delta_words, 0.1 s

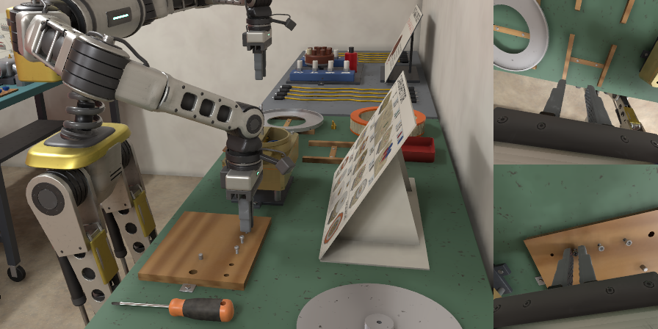R -18 493 968, 0 100 -1, -22 -1 -97, 10. L 27 316 1525, 0 100 0, -23 0 -97, 32. Base. Camera 529, -1 36 93, 100 4 0

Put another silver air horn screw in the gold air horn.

R right 0 tipaway 0 close 4 L right 0 B500500500
